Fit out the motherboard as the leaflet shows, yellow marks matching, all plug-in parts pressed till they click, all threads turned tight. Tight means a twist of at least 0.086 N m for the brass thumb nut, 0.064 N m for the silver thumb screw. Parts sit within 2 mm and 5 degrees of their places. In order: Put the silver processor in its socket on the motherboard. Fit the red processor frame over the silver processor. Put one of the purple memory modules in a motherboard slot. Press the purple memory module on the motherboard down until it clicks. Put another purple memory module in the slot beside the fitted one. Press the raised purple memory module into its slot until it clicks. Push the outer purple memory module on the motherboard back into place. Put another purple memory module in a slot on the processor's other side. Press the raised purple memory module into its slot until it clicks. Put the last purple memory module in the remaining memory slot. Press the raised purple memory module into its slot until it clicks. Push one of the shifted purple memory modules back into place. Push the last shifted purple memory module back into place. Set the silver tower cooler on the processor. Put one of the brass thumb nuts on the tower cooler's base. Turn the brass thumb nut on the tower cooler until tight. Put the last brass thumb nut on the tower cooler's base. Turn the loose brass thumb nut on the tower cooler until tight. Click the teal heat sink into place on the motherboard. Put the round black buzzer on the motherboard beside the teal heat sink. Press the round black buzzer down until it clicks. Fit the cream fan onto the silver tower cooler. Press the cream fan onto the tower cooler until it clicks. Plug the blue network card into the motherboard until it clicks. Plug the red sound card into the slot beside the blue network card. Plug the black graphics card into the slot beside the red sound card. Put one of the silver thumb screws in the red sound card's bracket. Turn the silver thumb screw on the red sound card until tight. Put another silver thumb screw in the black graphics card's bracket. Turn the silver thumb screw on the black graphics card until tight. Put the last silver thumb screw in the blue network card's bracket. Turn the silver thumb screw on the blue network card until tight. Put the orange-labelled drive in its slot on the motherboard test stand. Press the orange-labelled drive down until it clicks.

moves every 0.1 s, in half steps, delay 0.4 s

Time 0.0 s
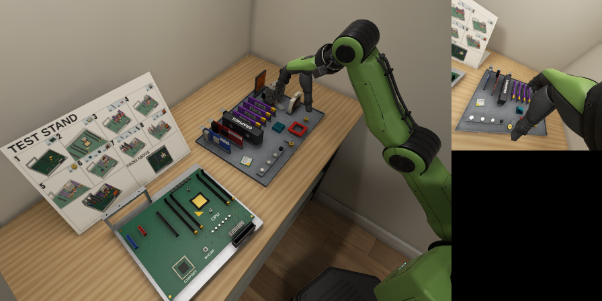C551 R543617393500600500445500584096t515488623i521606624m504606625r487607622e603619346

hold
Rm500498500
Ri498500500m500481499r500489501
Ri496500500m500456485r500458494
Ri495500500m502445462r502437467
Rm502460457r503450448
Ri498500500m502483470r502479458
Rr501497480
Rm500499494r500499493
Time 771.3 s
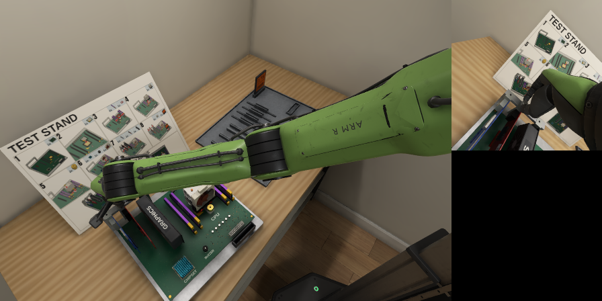C551 R426655332502600505418499557001t515536624i516559625m507545563r490543556e518596326

R506514506486532505500
R506514506486530505500
R504514504496508500500
R502514500508482494500
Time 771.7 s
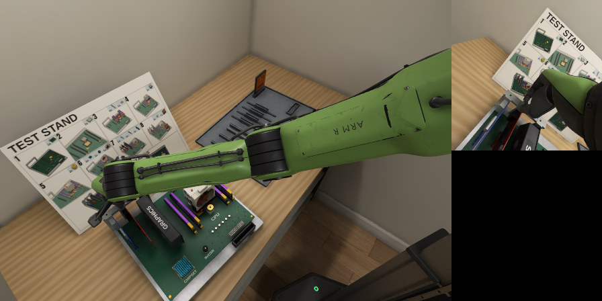C551 R426656332501600502422500562000t516537624i516559625m507545563r490543556e518596326

R502514498514470491500
R502514498515468489500
R502514500517466489500
R502514500514470491500t502520492
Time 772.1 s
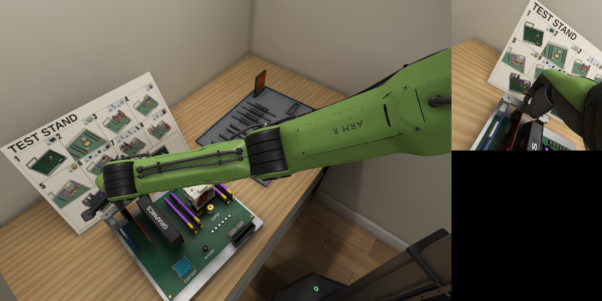C551 R426656332498600496429501571000t516537623i516559625m507545563r490543556e518596326

R504514502502494496500
R504514504492516502500
R504514504492518502500
R504514504496508500500
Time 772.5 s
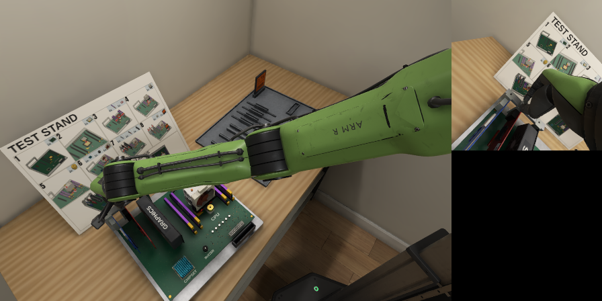C551 R426656332503600508415499552000t517537623i516559625m507545563r490543556e518596326

hold
hold
R504510504
R504506504500502498500
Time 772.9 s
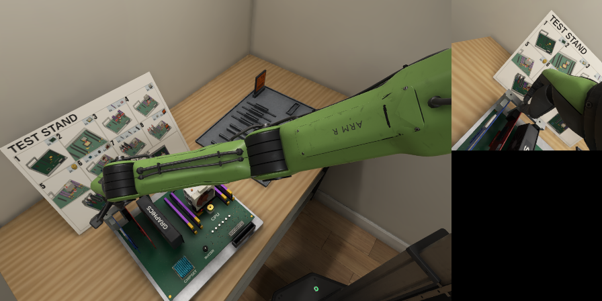C551 R426656332502600505418499557000t516537623i516559625m507545563r490543556e518596326

R502504502
R502502502500502498500
R500500502
R500498502500502500500
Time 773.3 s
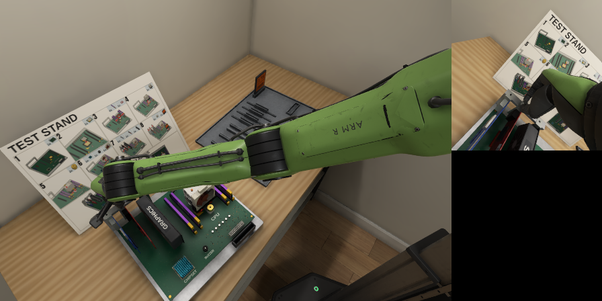C551 R426656332502600505418499557000t516537623i516559625m507545563r490543556e518596326

R500498500
R500496500
Rt501520492i504478491
hold
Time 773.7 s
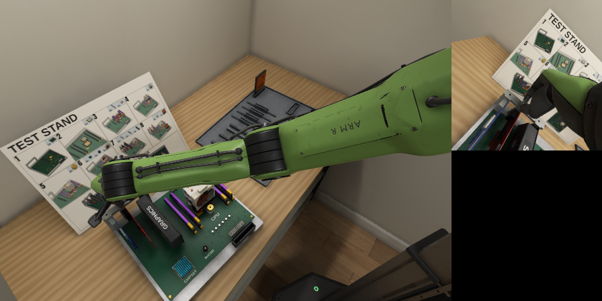C551 R426655332503600505419500558000t516537624i516559625m507545563r490543556e518596326

hold
hold
hold
R500502500
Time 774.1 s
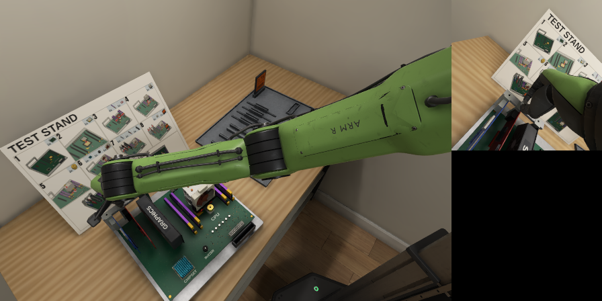C551 R426655332503600505419500559000t516537624i516559625m507545563r490543556e518596326

hold
R500502498
hold
hold
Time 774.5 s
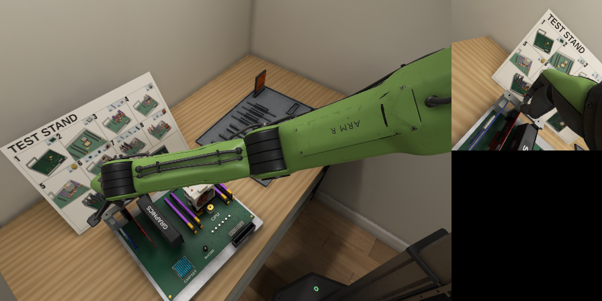C551 R426655332503600505419500559000t516537624i516559625m507545563r490543556e518596326

hold
hold
R498500500
hold
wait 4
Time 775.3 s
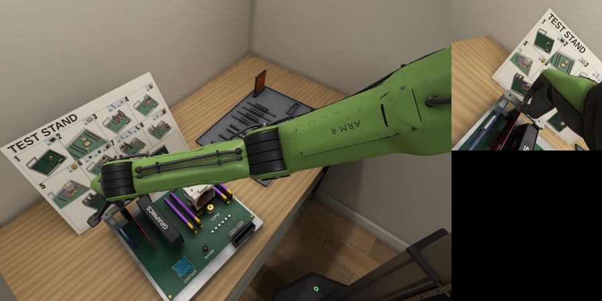C551 R426655332503600504419500559000t516537624i516559625m507545563r490543556e518596326

R500502498500498500500
hold
R502504500
hold
R500504500
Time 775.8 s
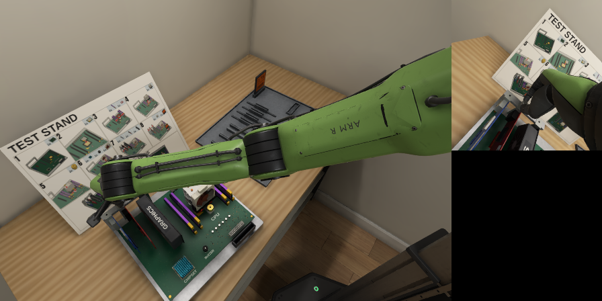C551 R426655332503600504419500559000t516537624i516559625m507545563r490543556e517596326

hold
hold
Rt501511497i502489496
R498500500500500502500t500499500i500499500
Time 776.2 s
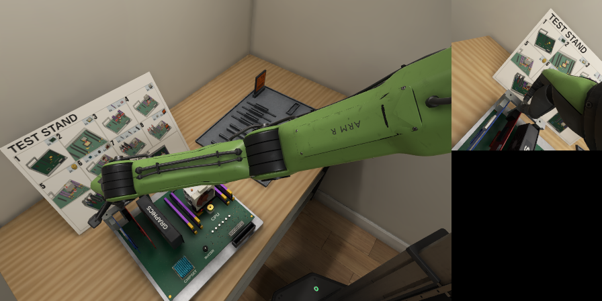C551 R426656332503600505418500558001t516536624i516559625m507545563r490543556e518596326

Rt500499500i500501500
Rt500498500i499503500
Rt500498500i499504500
Ri500503500
Rt500501500i500498501m499499512r500497511
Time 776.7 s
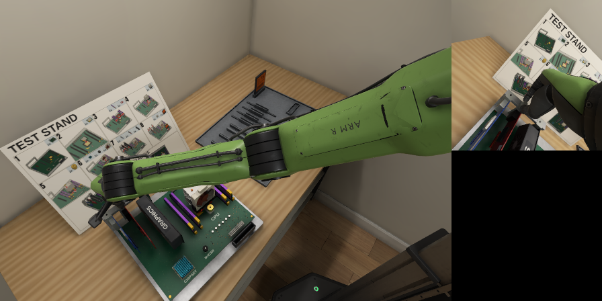C551 R426656332502600504418499558003t515534624i516559625m507545563r490543556e518596326

R500500500t500501500
Ri500496500r500498508
Ri501494500
Ri501494500
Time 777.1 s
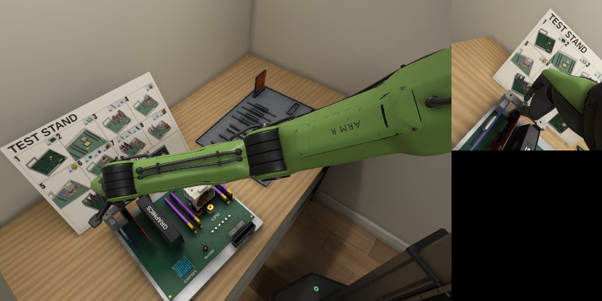C551 R425656332502600504418499558007t515532624i516563625m507545563r490543556e518596326

Rt500503499i500497499
Rt501507498i501494497m500500498r500500499
Rt501512497i502490496m500500497r500500497
Rt501512497i502489496
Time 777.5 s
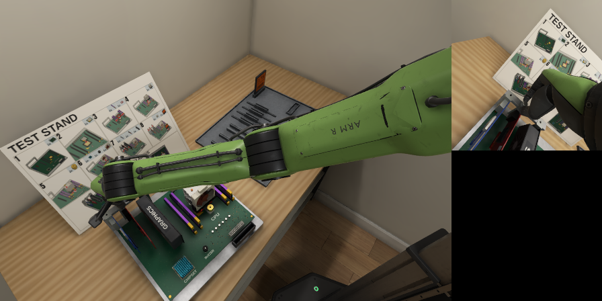C551 R425656332502600504418499558004t515532624i516559626m506544574r490540566e518596326

Rm500500497r500500497
Rm500500497r500500497
Rm500500497
Rm500500497r500500497
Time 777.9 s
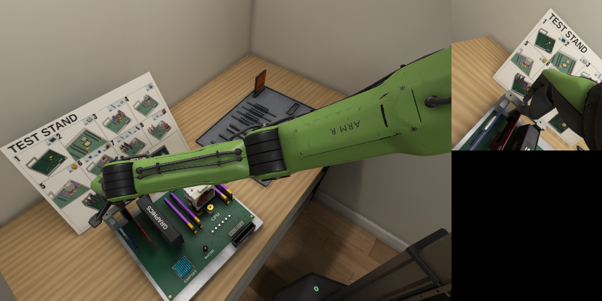C551 R425656332502600504418499558002t515534624i516558626m506544573r490540565e518596326

hold
Rm500500497r500501497
hold
Rm500500497r500501498
hold
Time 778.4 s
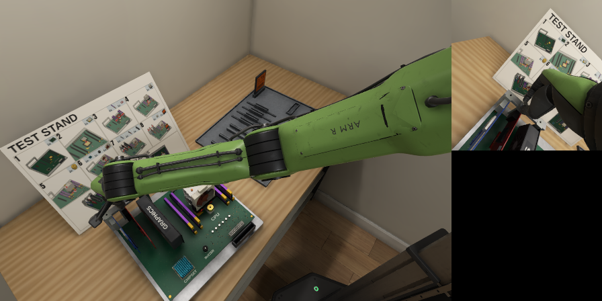C551 R425656332502600504418499558002t515534624i516558626m506544568r490540560e518596326

Rm500501497r500501499
hold
hold
hold
hold
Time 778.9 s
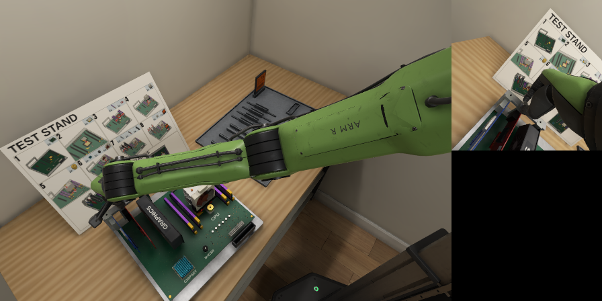C551 R425656332502600504418499558002t515534624i516558626m506544565r490541557e518596326

Rt501506498i501494498m500500501r500500501
Rt500496500i500504500m500500502r500499502
Rt498495500i501505500m500500503r500499503
Rt495497500i505503500
Rt491501500i509499500m500500502r500500502
R500500500t490505500i510495500m500499502
Rt493507500i506494500r500500502
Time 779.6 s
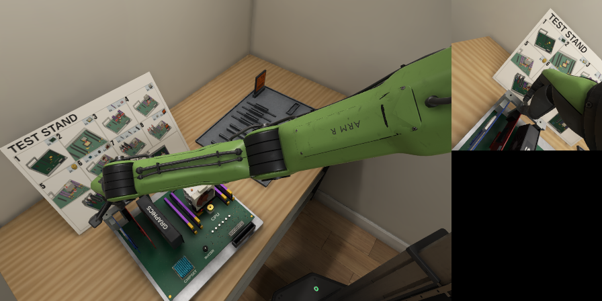C551 R425656332502600504418499558004t515533624i516559626m506545564r490542557e518596326

Rt500508500i500492499m500500502
Rt507511499i495489497
Rt510511498i494488496
Rt511507499i496492498
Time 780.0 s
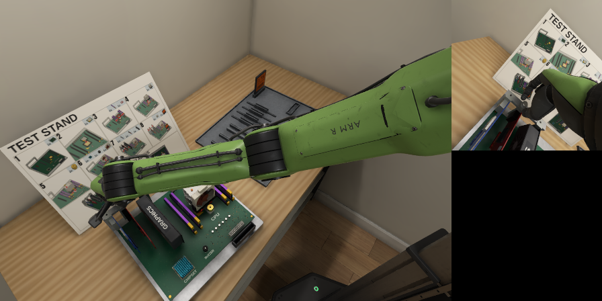C551 R425656332502600504418499558007t508531624i524561626m506545566r490541560e518596326

Rr500500501
Rt511507498i497492496
Rt510509497i496491495m500500501
Rt510510496i495491495
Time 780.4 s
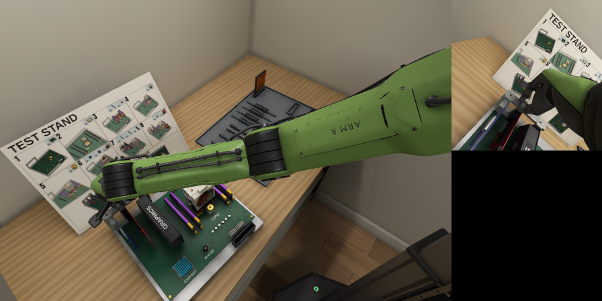C551 R425656332502600504418499558000t506539624i525553625m506545568r490541561e518596326

Rt510511496
Rt510512496i497490496
hold
Rt509513496
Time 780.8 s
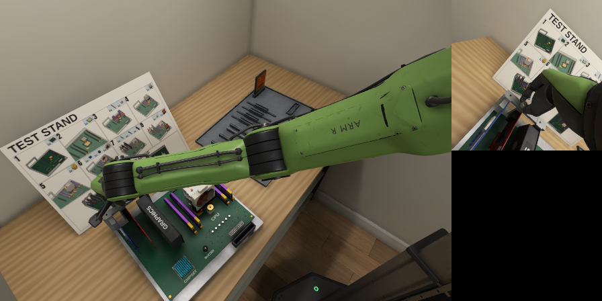C551 R425656332502600504418499558000t508537625i524554626m506545568r490541562e518596326

Rt504499500i498502500
Rt503496500i498504500
Rt502496500i499505500
Rt498497500i503503500
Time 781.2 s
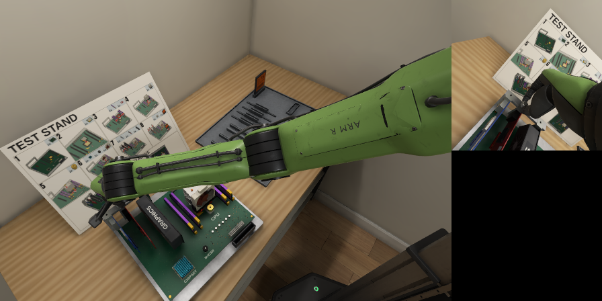C551 R425656332502600504418499558001t512534624i518557626m506545569r490541562e518596326

Rt492500500i508500500
Rt489504500i511496500
Rt489506500i509494500
Rt496508499i503493499
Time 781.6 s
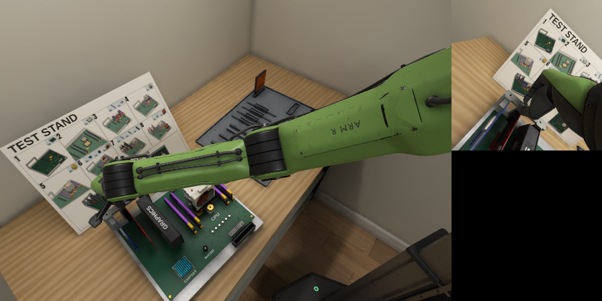C551 R425656332502600504418499558007t516531625i515560626m506545569r490541562e518596326

Rt504510499i497491498
Rt510512498i494488497
Rt511507499i495492497
hold
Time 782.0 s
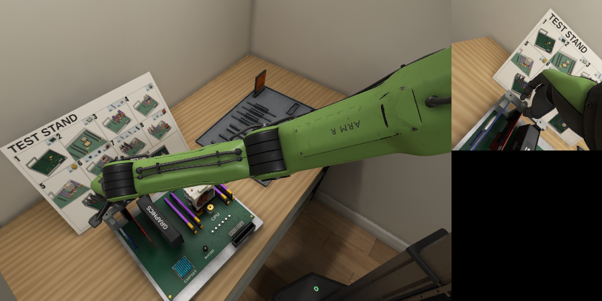C551 R425656332502600504418499558004t505533625i527558626m506545569r490541562e518596326

Rt511507498
Ri497492497
Rt511509497i497491496
Ri496491496
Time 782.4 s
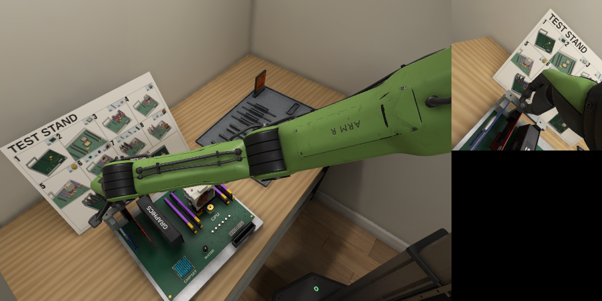C551 R425656332502600504418499558000t506539624i524553626m506545569r490541562e518596326

Rt511511496
Ri497489496
hold
Rt505500500i497501500
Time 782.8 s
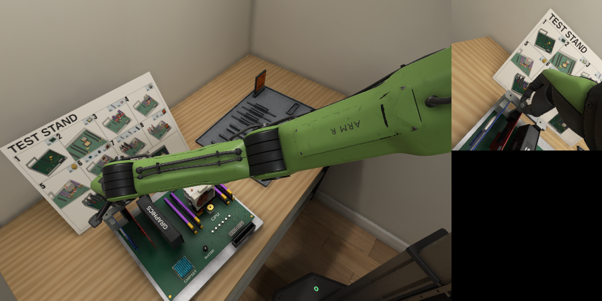C551 R425656332502600504418499558000t508536624i522555626m506545569r490541562e518596326

Rt504497500i498503500
Rt503496500i499505500
Rt500497499i501504499
Rt494499500i506502500
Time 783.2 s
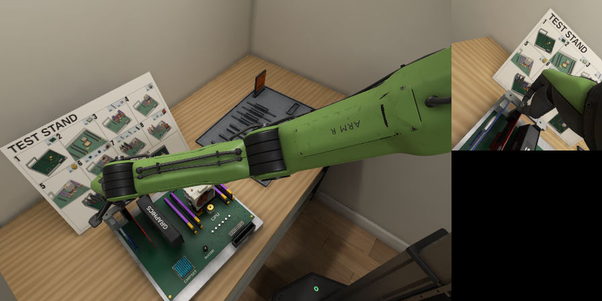C551 R425656332502600504418499558002t512534625i517557626m506545569r490541562e518596326

Rt489503500i510498500
Rt489506500i511495500
Rt494507499i506493499
Rt501508499i499491498
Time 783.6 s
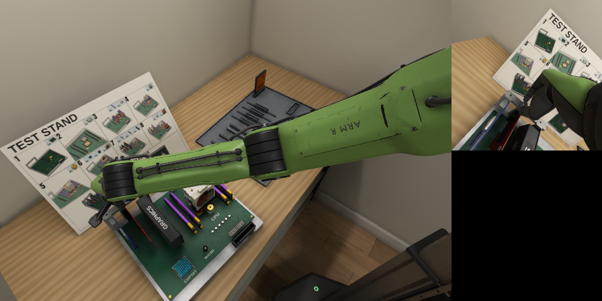C551 R425656332502600504418499558008t516530624i516561626m506545569r490541562e518596326

Rt508511499i495489497
Rt510511499i494488497
Rt511507499i496493498
Ri496493497
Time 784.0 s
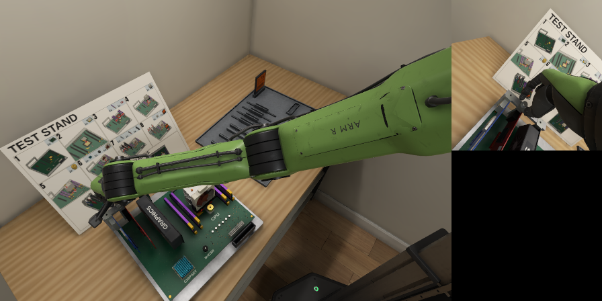C551 R425656332502600504418499558001t504535624i528557626m506545569r490541562e518596326

hold
Rt510509497i496492496
Rt511510497i496491496
Rt511511496
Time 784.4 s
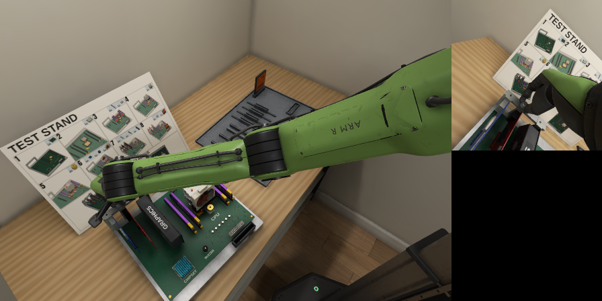C551 R425656332502600504418499558000t506538625i524553626m506545569r490541562e518596326

Ri497489496
Rt510513496
hold
Rt504498500i499502500
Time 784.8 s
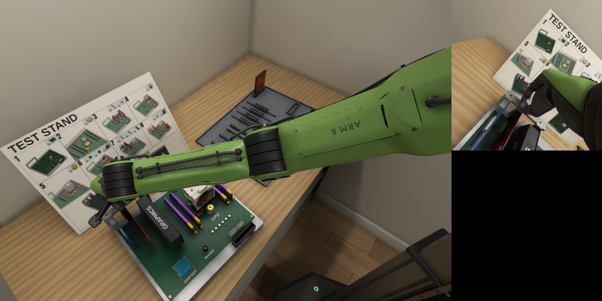C551 R425656332502600504418499558000t508536624i521556626m506545569r490541562e518596326

Rt503495500i499505500
Ri500505499
Rt497498499i504503499
Rt491501500i509499500
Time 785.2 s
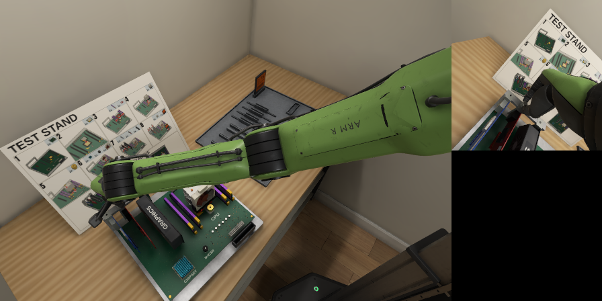C551 R425656332502600504418499558002t513534625i516557626m506545569r490541562e518596326

Rt488505500i511496501
Rt491507500i508494500
Rt498508499i502493499
Rt506510499i496490498
